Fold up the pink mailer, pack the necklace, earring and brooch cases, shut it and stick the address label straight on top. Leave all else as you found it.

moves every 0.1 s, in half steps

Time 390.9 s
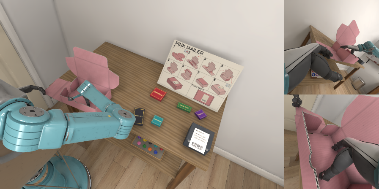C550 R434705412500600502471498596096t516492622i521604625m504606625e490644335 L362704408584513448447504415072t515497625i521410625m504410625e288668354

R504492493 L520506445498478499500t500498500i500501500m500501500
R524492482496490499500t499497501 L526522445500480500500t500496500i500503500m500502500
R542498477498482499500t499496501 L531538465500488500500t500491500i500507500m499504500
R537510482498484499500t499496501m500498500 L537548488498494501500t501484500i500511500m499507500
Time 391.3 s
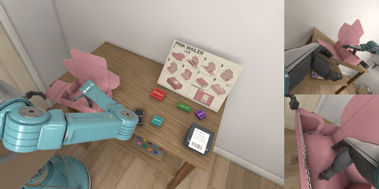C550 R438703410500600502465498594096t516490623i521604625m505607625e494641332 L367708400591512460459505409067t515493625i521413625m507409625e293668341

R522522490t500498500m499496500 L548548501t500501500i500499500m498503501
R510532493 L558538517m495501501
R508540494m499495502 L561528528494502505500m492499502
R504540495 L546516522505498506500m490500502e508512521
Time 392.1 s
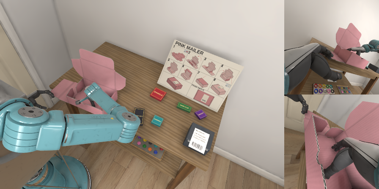C550 R441705409500600503462497593096t515487623i521604625m502606625e495641330 L379708405595520474469529409064t515494625i522413626m506417625e300672342

L514488517532506499500m491495501e508510523
L513482520535510496500m493493501
Rm504497501 L510478522537512496500m496491501
L510476522537512496500m498489500
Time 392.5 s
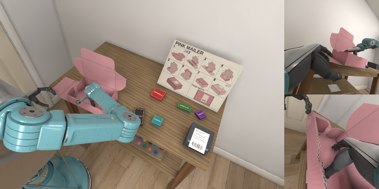C550 R441705409500600503463497593096t516489623i521604625m503607626e495641331 L381705408594524476466552421066t515494625i521412626m497414626e302674346

L508478521536514498500m505496499
Rt499499500m504496502 L506480521534518504500m507501499
Rm504495502 L508480523533520508500
L508478523533520510500m504502500
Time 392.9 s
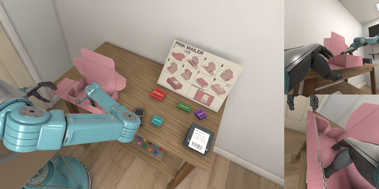C550 R441705409500600503463497593096t516489623i521604625m504607626e495641331 L382701412590533472457569442068t515494625i521412626m502411625e302675356

Rm504495501 L508478523533520510500
L508478523533522510500
Rt499498500 L510478524533520510500
Rt499498499 L510478524532520511500
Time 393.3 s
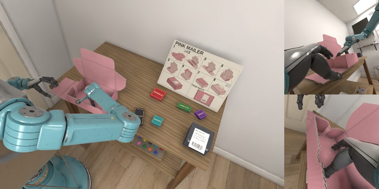C550 R441705409500600503463497593096t515488623i521604625m506606625e495641331 L383697417583547468444576467067t515494625i521412626m504412625e300675367

L508478521532520511500
Rm501495501 L508478521533520510500
L512478522533520510500
L520472523533518510500e500486556
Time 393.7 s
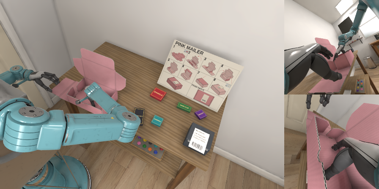C550 R441705409500600503462497593096t515488623i521604625m506606625e495641331 L385693421574560470435576494067t515494625i521412626m504412625e300673378

Rm500496502 L527468522535516510500
L531466522535516508500
L535466523535516508500
Rm500496501 L535468523535514508500
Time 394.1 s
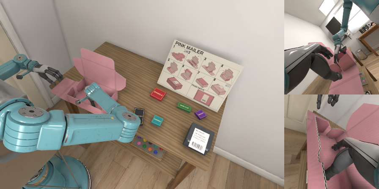C550 R441705409500600503462497592096t515488623i521604625m505606625e495641331 L391686426566572478431570522067t515494625i521412626m504412625e302670389

L536470519535514508500
Rm499496501 L540478512534508506500
Rt501500499 L547490503534504506500
L551502496533498508500
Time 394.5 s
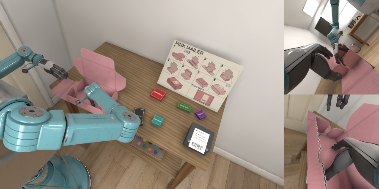C550 R441705409500600503462497592096t514487622i521604625m505606625e495641331 L399682429561579493430557543067t515494625i521412626m504412625e306668396

Rt501501500 L550510492533494510500i500499500
Rt502502501 L544516492535492510500t500496500i500502500m500502500
Rt502504502 L537518494536490513500t500498500i500501500
Rt502505502 L533520495535488515500t500495500i500502500
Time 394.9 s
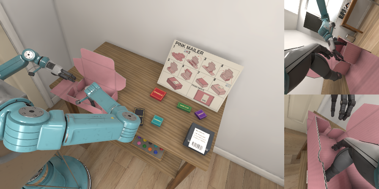C550 R441705409500600503462497592096t515487622i521604625m504607625e495640331 L409685429554583517424539551064t515492625i521413626m504413625e309669396

Rt502506502 L526524495533486514500t500488500i500507500m500505500
Rt502507502 L520530495533484514500t500500499i500499500m499500500
Rt502506501m499495502 L516534496533482514500t500492499i500506499m500504499
Rt502504500 L509536496532482513500t500502500i500502500m500502500
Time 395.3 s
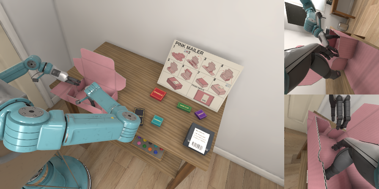C550 R441705409500600503461498592096t515489623i521604625m504607625e495640331 L413690429542580543415518549057t515487624i521416626m504415625e312672392

Rt502503500m499494502 L504536499530484513500t500494500
L501524502519490508500t500502500m500502500
Rt502503501 L499510502508496502500t500502500
Rm500493502 L499502502m500501500
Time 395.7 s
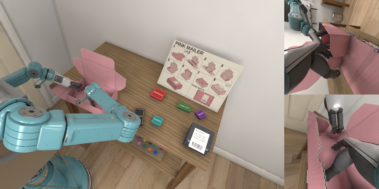C550 R441705409500600503461498592096t515490622i521604625m504607625e495640331 L413695429533575557410507544052t515486624i521419626m504418625e313674386

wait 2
Rt502504501
hold
Lt500498500i500503500m500503500
L504508499501496504500t500496500i500502500m500501500
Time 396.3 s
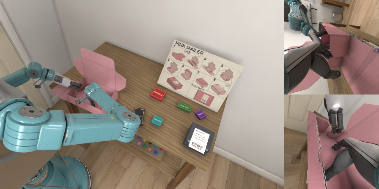C550 R441705409500600503461497592096t515490623i521604625m504607625e495640331 L413695429533575557410506544052t515487624i521420626m504420625e313674386

Rm499493502 L509514498502492509500t501488499i500507499m500503499
L509514498502492509500t500496500i500503500m500504500
L506512500502494509500t500493499i500506499m500504500
L500514500t499501500i500501500m500501500
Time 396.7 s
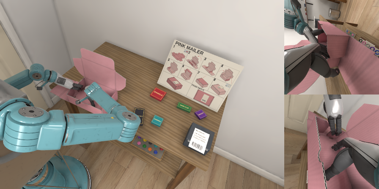C550 R441705409500600503461497592096t515490623i521604625m504607625e495640331 L414698429525576559408500539039t515479624i521426625m504424625e317676384

L498512501502498501500t500498500i500505500m500504500
L495512503m500504500
L494510505504500499500t500497500i500504500
L494510505i500505500m500504500
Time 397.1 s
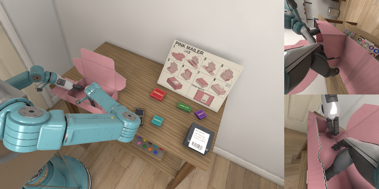C550 R441705409500600503461497592096t515490623i521604625m504607625e495640331 L413700429526575561408500539034t515477624i521430625m504427625e316676383

L495508503t500497500i500505500m500504500
L495504503m500504500
L494502505t500498500i500505500m500504500
L494500505t500497500i500505500m500504500
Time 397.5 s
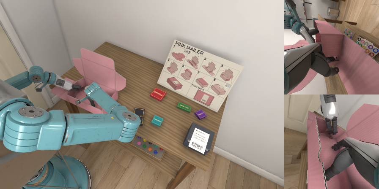C550 R441705409500600503461497592096t515490623i521604625m504607625e495640331 L412701430526575561408500539026t515475624i521435625m504432625e315675383

L495498503i500505500m500504500
Rm500493501 L495498503t500497500i500505500m500505500
L495498503501500498500t500497500i500505500m500505500
L497498503t500497500i501505500m500505500
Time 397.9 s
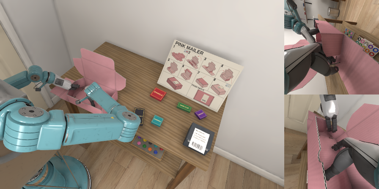C550 R441705409500600503461498592096t515490623i521604625m504607625e495640331 L410700430526574562408500539018t516472624i521441625m504437625e313675383

L499496502500500500500t500497500i500505500m500505500
Rm500492502 Lt499497500i500505500m500505500
L499496502t499496500i500506500m500505500
Lm500505500
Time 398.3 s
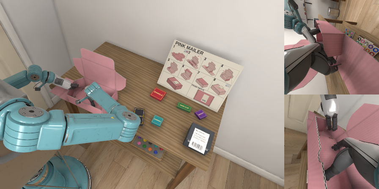C550 R441705409500600502461498592096t516490623i521604625m504607625e495640331 L410699430526574562408500539008t515468624i521447626m504442626e313675384

Lt500496501m500506500
L502502501t501497500i500504499m500502499
Lt501489496i499508496m500504497
Lt501488496i499507497
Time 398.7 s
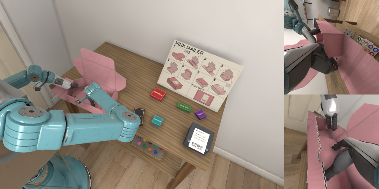C550 R441705409500600503461498592096t516490623i521604625m504607625e495640331 L410699430526574562408500539002t515466624i521454624m504443626e313675384

Lt501487496i499507497m500507497
Lt500490497
Lt499496499i500501500m500506498
hold
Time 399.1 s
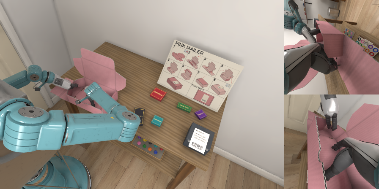C550 R441705409500600503461498592096t516490623i521604625m504607625e495640331 L410699430526574562408500539001t515465624i520455624m504445625e313675383

Lt500495499m500504499
hold
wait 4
Rm500491503
hold
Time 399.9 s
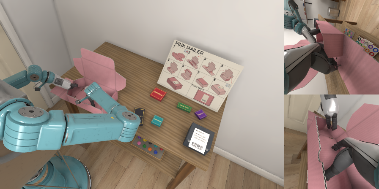C550 R441705409500600503461497592096t516490623i521604625m504606625e495640331 L410699430526574562408500539001t515466624i521455624m504446626e313675383

hold
Lt500493498m500502499
hold
Rm500492501
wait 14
Rt501503500
hold
hold
Rt501503501
hold
hold
hold
hold
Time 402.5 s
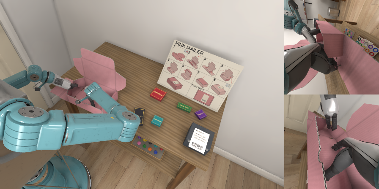C550 R441705409500600503461498592096t516490622i521604625m504606625e495640331 L410699430526574562408500539001t515466624i521455624m504445626e313675383

hold
hold
Rt500503500
hold
hold
Rt500503501
hold
hold
hold
hold
hold
Rm501493501
hold
hold
hold
hold
hold
Rm500492502
hold
hold
hold
hold
hold
Rm501493502
Lt499492498m500502500
hold
hold
hold
Rm500493502
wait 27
Rm501493502
hold
hold
hold
hold
hold
hold
hold
Rt500503500
hold
Rm500493501
hold
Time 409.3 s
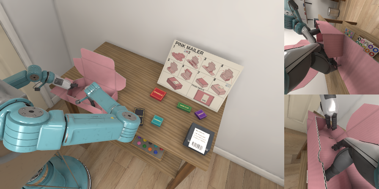C550 R441705409500600502462498592096t516491622i521604625m504607625e495640331 L410699430526574562408500539001t514466624i521455624m504445626e313675383

hold
hold
Rm500492502
hold
hold
hold
hold
hold
hold
hold
hold
hold
Rm501491502
hold
hold
hold
hold
hold
Rm500491502
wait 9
Rt501503501
L501502502
Rm500490503
hold
hold
Lt500493498
Rm501491501 Lt500497500i500501500m500501500
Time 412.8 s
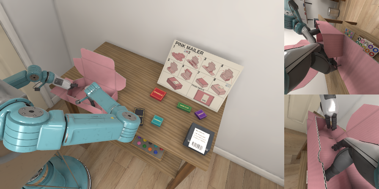C550 R441705409500600503461497592096t516490622i521604625m504606626e495640331 L410699430526574562408500539000t514465624i521455624m504445626e313675383

Lt500501500i500499500m500499500
Lt500501500i500499500
Lt500502500i500498500m500497500
L502500501t500502500i500497500m500497500
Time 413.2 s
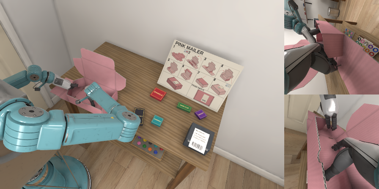C550 R441705409500600503462497592096t516490622i521604625m504606625e495640331 L410699430526574562408500539004t514467625i521454624m504444626e313675383

Rm500492501 Lt500504500i500494501m500494500
Lt500506499i500487501m500494499
Lt501504499i500488501
Rm500492502 Lt501500500i500490501
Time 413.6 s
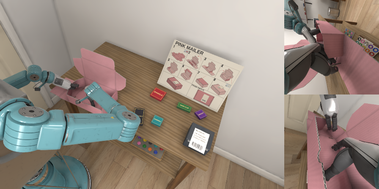C550 R441705409500600502462498592096t516490622i521604625m504606625e495640331 L410699430526574562408500539017t514472624i521443625m504438625e313675383

Lt501497500
Lt500496500m500501500
Lt500499500i500496500m500498500
L498482499t500505500i500493500m500494500
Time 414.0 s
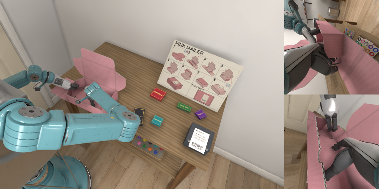C550 R441705409500600502462498592096t516490623i521604625m504606625e495640331 L410699430526574562408500539017t515469624i521438625m504437625e313675383

L496458499
L495444496
L495444496t500501500m500499500
L490454499492504498500t500506500i500494500m500495500
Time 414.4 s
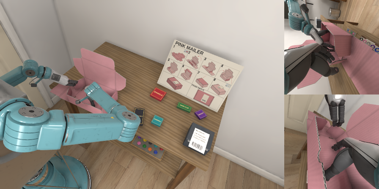C550 R441705409500600503462498592096t516490623i521604625m504606625e495640331 L409689429526574562408500539028t515475624i521432625m504431625e313674386

L483468501485508494500t500510500i500491500m500491500
L475482501478514489500t500509500
L470490502473518486500e456480521
L469494506471520485500
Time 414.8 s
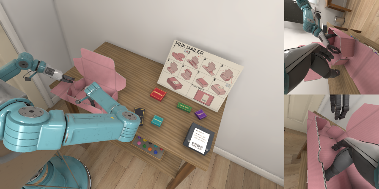C550 R441705409500600502462498592096t516490623i521604625m504606625e495640331 L404684428537580547412513546045t515483624i521423625m504423625e306671391

Rm500492502 L472498504469520485500
R502508494 L472496504469518485500
R502496492 L470496504468518487500t500501500i500499500m500499500
R502484494t500501501 L472500502468516487500t500507500i500493500m500493500
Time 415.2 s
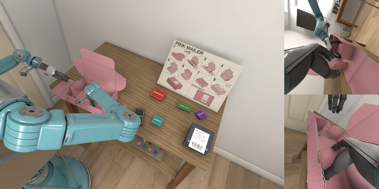C550 R441705408500600501462499592096t516493623i521604625m504604626e495640331 L399683428550583523422533553047t515484624i521423625m504422625e299666395

R502474499t499497501m500495501 L473502498467510486500t500508500i500492500m500492500
R513478498498502499500t499496500m500504499 L477508493467504486500
R531490494500506500500t499496499m500507498 L478514491466500488500
R542498493500506500500 L480518490463496491500
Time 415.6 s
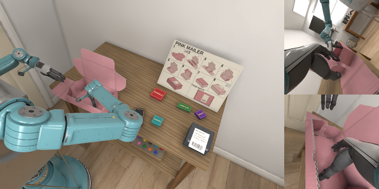C550 R444701408500600500464500593096t515489623i521604625m504602626e497638329 L394684426559580501428552546062t515491624i521415625m504415625e298667393

R544502492500506500500m500504499 L481520488463494491500
R530510496t500499500 L479520487463494491500
R513520498 L479522487463494491500
R502524501 L481522488463492491500
